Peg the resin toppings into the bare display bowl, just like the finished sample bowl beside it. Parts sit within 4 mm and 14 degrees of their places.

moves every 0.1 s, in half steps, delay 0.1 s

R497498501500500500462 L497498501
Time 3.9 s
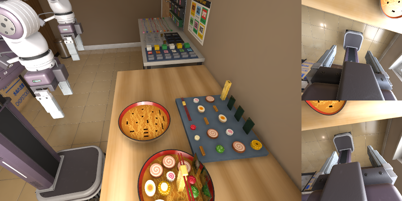C542 R430570334499600500517500401094e397452333 L418563408500600500517500401094e377450417

R501498489498504499500
R508498473499510497500
R519496451498518495500
R529494429497526494500
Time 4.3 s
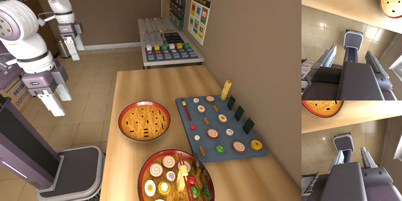C542 R432570330501600500512499401056e397452331 L418563408500600500517500401094e377450417

R532494415495530493500
R536494408493534492500
R537492406493536492500
R535492405493536492500
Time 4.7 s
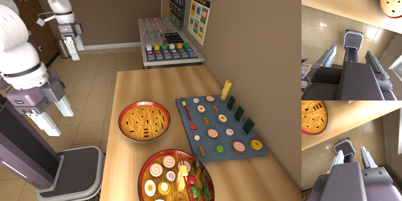C542 R440570312505600496488497401056e399453323 L418563408500600500517500401094e377450417

R535492405492534491500
R536492403492534491500
R535492405493536492500
R536492408493536492500
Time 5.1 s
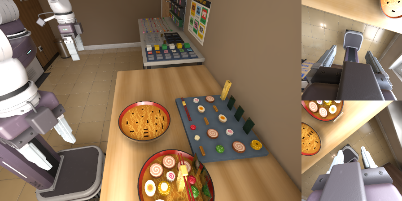C542 R448568291509599490462494408056e402457314 L418563408500600500517500401094e377450417

R536492408492534489500
R535492405492534489500
R535492405493536492500
R534492407493534492500
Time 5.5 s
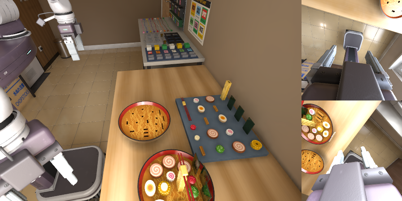C542 R457567270512598483439494421056e405462305 L418563407500600500517500401094e377450417

R536490408492534491500
R536490408492536489500
R534492407494536490500
R534492407493534492500
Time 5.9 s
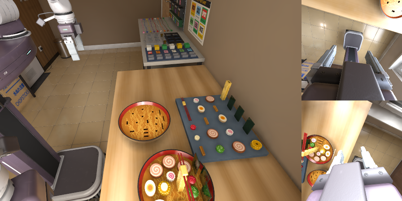C542 R465566249513596476420496440056e410470296 L418563407500600500517500401094e377450417

R534492411493532492500
R530492418493530492500
R522492437495526493500
R516492459495518493500
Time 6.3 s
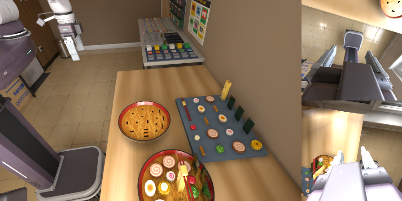C542 R472566230511595470408499461056e415482288 L418563407500600500517500401094e377450417

R507494479
R501496494498502499500
hold
hold
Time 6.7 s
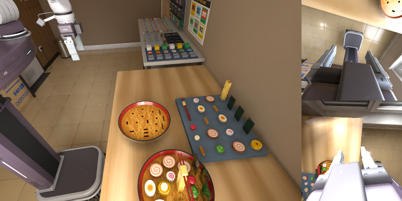C542 R474565226511594468406500466056e416488285 L418563408500600500517500401094e377450417

R497498501498500499500
hold
hold
B500497504
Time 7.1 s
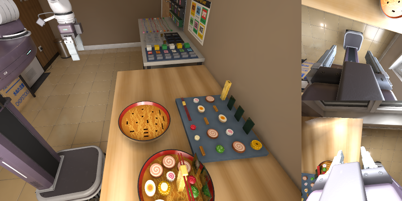C542 R474565226512594468406500466056e416488285 L418563407500600500517500401094e377450417

B499493512
B498488520
B498484527
B497479535
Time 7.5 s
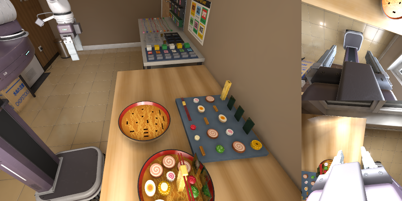C542 R481565229513594468407500462056e419488285 L416563408500600500521500402094e375450415

B497475542
B497471548
B497468554
B496465559
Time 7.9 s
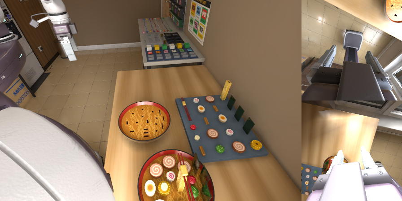C542 R500565238517594470413500450056e431488285 L412563406500600500534500406094e371450409

B496461564
B496458569
B496456574
B496454577
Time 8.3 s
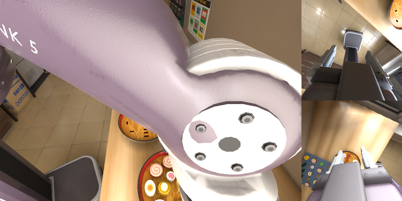C542 R526565256523594474425500434056e448488288 L406563403500600500553500415094e365450398

B496452579
B496452580
B496451582
B496451582
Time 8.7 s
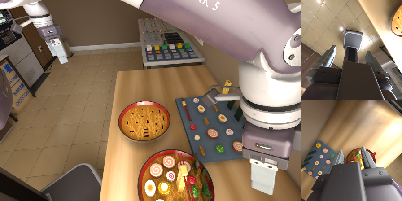C542 R555565289529594482446500416056e473488300 L399563398500600500574500433094e361450380

B496451582
B497452580
B497454577
B496456574
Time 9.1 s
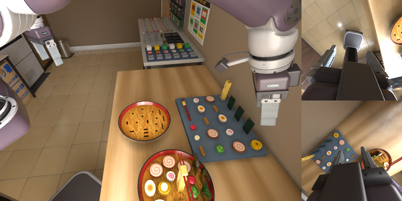C542 R573565325533594489469500405056e490488315 L395563391500600500588500453094e362450365

B496457572
B496459568
B496462563
B496466558
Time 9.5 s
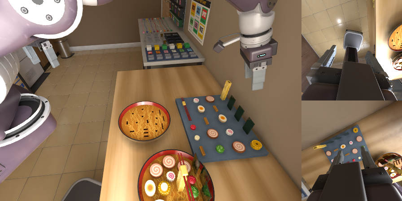C542 R580565354534594496487500401056e499488327 L392563386500600500595500470094e364450356

B497469552
B497473546
B497477539
B498481531
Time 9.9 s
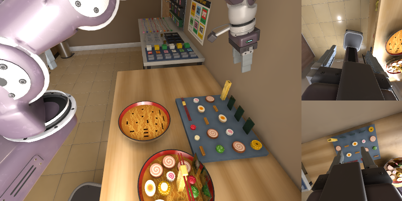C542 R581565381534594501504500400056e507487343 L391563381500600500599500486094e369450345

B498486523
B499490517
B499495509
hold
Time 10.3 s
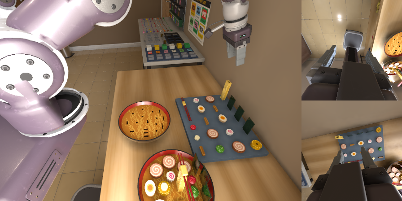C542 R581565389534594503509500400056e509487347 L391563379500600500600500492094e371450342

hold
hold
hold
hold
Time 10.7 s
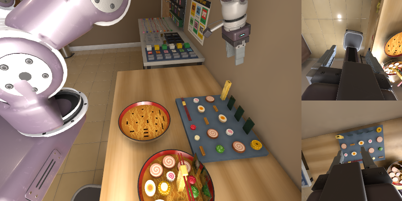C542 R580565389534594503509500400056e509487347 L390563379500600500600500492094e371450342

hold
R497502498 L497504498
R497510498e500514500 L497512498e500514500
R497520498e500528500 L497522498e499526497
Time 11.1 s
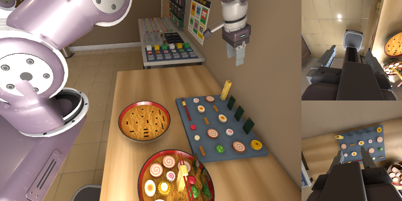C542 R581566389534594503509500400056e509488347 L391564379500600500600500492094e371450342

R497528498e500536500 L497530496e499532497
R498536499e500540500 L499538497e502538501
R498544499e502544501 L498544499e503542506
R497546496e502546501 L497546498e503544506
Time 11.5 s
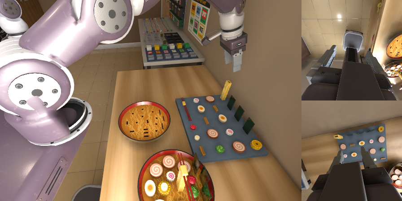C542 R581574389534594503509500400056e509495347 L391572379500600500600500492094e371457342

R497542496e502544501 L497544498e503544504
R497538498e500542500 L497540498e502542501
R497536498e500542500 L497538498e502540501
R497536498e502544501 L499540497e502542501
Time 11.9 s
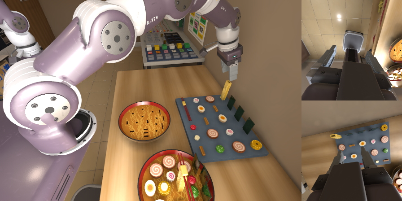C542 R580585389534594503509500400056e509506347 L390583379500600500600500492094e372469343

R497540498e502546501 L498540499e502542501
R498538499e502544501 L498538499e500542500
R499538497e502542501 L498540499e500542500
R497536496e500542500 L498538499e500540500
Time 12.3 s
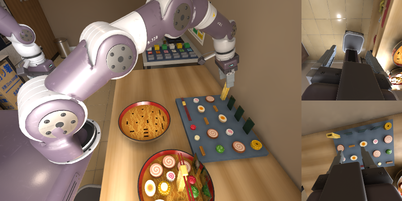C542 R581593389534594503509500400056e509513347 L391591379500600500600500492094e372476343

R497536498e500544500 L497538496e500540500
R497540498e502546501 L497542496e500542500
R498542499e502546501 L498544499e502544501
R498536499e502542501 L498538499e500542500
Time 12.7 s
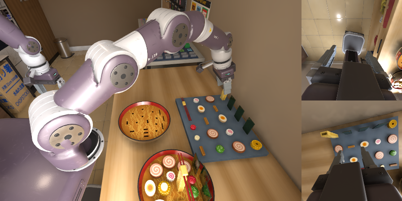C542 R580604389534594503509500400056e509525347 L391602379500600500600500492094e372487343

R498536499e500542500 L498536499e500538500
R497536496e500542500 L497538498e500540500
R497536496e500542500 L497538498e500542500
R498538499e502544501 L498540499e500542500
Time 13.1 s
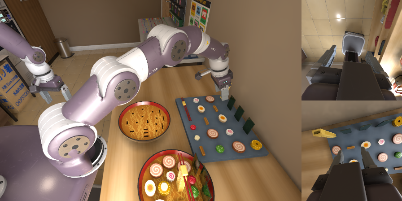C542 R580611389534594503509500400056e509532347 L391609379500600500600500492094e372494343

R498538499e502544501 L499540497e502542501
R497538498e500542500 L499540497e502540501
R498538499e500542500 L497540498e500542500
R498536499e502542501 L497538498e500540500
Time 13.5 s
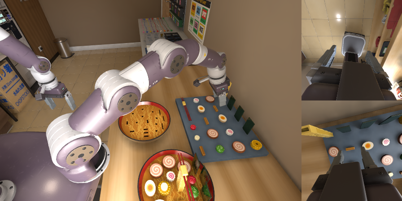C542 R580620389534594503509500400056e509541347 L391618379500600500600500492094e372503343

R497532498e500538500 L498532499e499536497
R497522496e498534499 L498526499e497534494
R499514497e498526499 L498516499e497524494
hold
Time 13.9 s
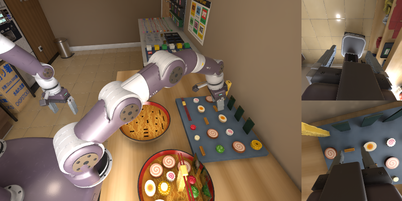C542 R580627389534594503509500400056e509549347 L391625379500600500600500492094e371511342

hold
hold
hold
hold
R499494506500498500500
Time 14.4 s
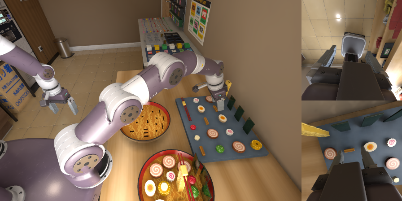C542 R581627389534594503509500400056e509550347 L391625379500600500600500492094e371512342

R501490514
R502504513
R501520507500498500500
R499522502
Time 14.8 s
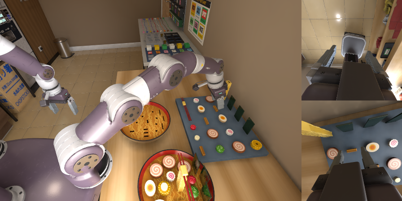C542 R581627391534594503510500400056e509552348 L391625379500600500600500492094e371512342

R498514499
R497508498
hold
hold
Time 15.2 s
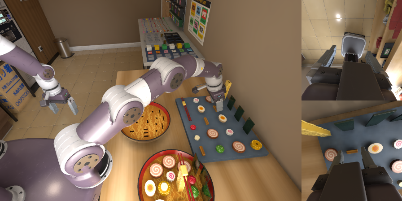C542 R581632392534594504511500401056e510555349 L391625379500600500600500492094e371512342

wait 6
R497494496
hold
hold
R497498498
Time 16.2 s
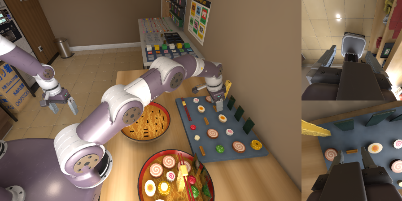C542 R581631391534594504511500401056e510554349 L391625379500600500600500492094e371512342

hold
hold
R498508499
R498520499
R500522500
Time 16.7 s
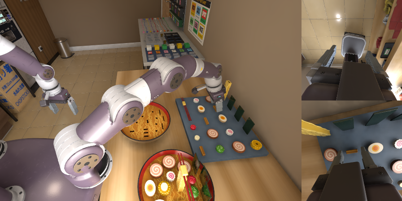C542 R581633391534594504511500401056e510555349 L391625379500600500600500492094e371512342

R500516500
hold
hold
hold
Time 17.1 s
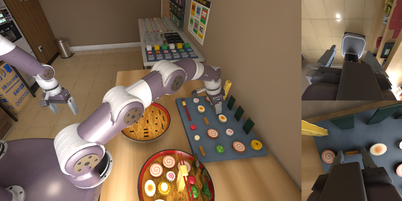C542 R581636392534594504511500401056e510557349 L391625379500600500600500492094e371512342

R497498498500500500460
R498498499500500500460
R498498499500500500460
R497496498500500500490
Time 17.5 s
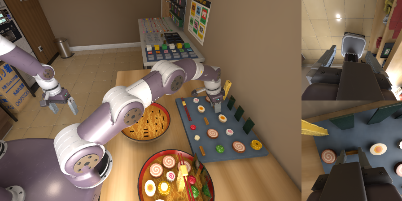C542 R581636392534594504511500401039e510557350 L391625379500600500600500492094e371512342

R497494498500500500490
R498478499500500500490
R497458496
R482442487500508500500
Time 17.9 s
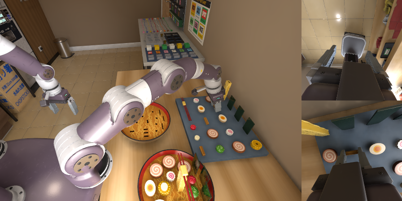C542 R581633392534594504511500401039e510557349 L391625379500600500600500492094e371512342

R464436478500518500500
R444444469500528500500
R430458461500534500500
R426468456499536502500
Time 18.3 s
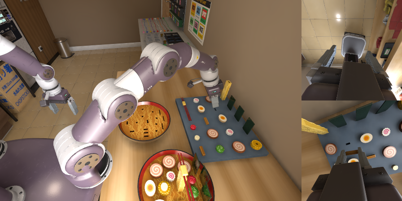C542 R572621387535594499495501400039e504543347 L391625379500600500600500492094e371512342

R424476455499538502500
R423480457499538502500
R423484457499538502500
R423488457499538502500
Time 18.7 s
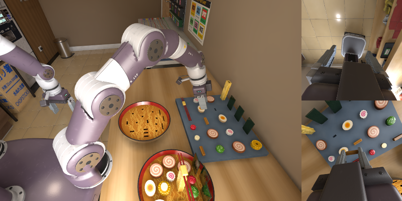C542 R554616376533594489465501406039e492527342 L391625379500600500600500492094e371512342

R423490454499538502500
R422490456499538502500
R423490457499538502500
R422494459499538502500
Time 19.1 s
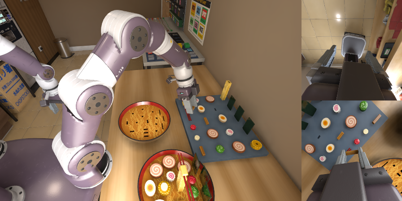C542 R538614367528594480440501420039e483520338 L391625379500600500600500492094e371512342

R422494459499538502500
R421496458499538502500
R422496456499538502500
R422498456499538502500
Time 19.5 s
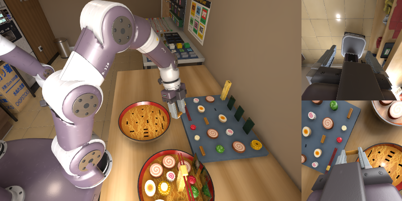C542 R522614358521594473420501440039e475515333 L391625379500600500600500492094e371512342

R422498459501538503500
R421500458501538503500
R422500459499538502500
R422502459499538502500
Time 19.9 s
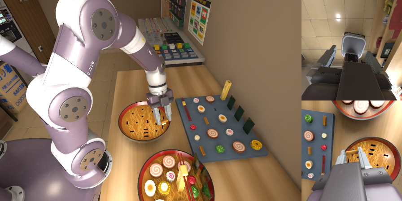C542 R505614349513594468407501464039e468511328 L391625379500600500600500492094e371512342

R424506460499538502500
R435510465499532502500
R448512473499524502500
R469520485499514502500
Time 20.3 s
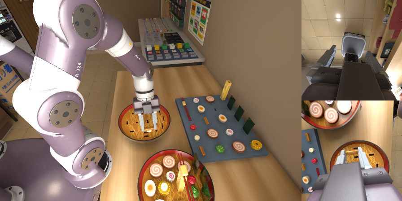C542 R491616342505594466401501487039e464509324 L390625379500600500600500492094e371512342

R490524494
R498516499502502501500
hold
hold
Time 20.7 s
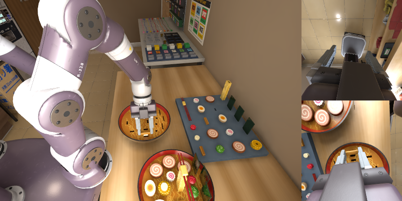C542 R490619341503594466401500490039e465511325 L391625379500600500600500492094e371512342

hold
hold
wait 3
R498502499
R500506500
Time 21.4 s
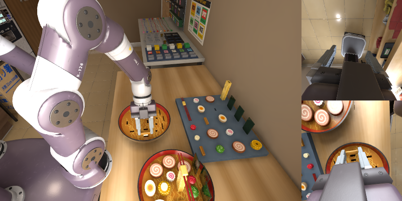C542 R490619341503594466401500489039e465510325 L391625379500600500600500492094e371512342

R502508501
R503508499
R501508498
R498510499
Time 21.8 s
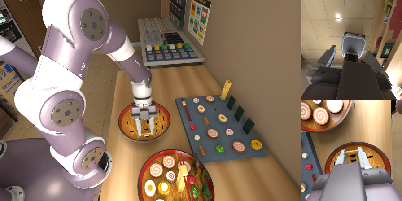C542 R491621342503594466401500489039e466511327 L391625379500600500600500492094e371512342

R498510499
R498508499
R498508499
R498508499
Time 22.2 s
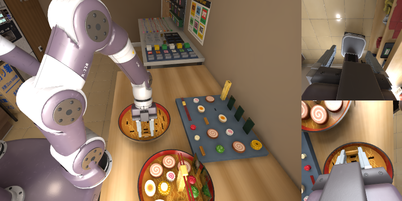C542 R491624342503594466401500489039e467512328 L391625379500600500600500492094e371512342

R498508499
hold
hold
R500498500500500500500
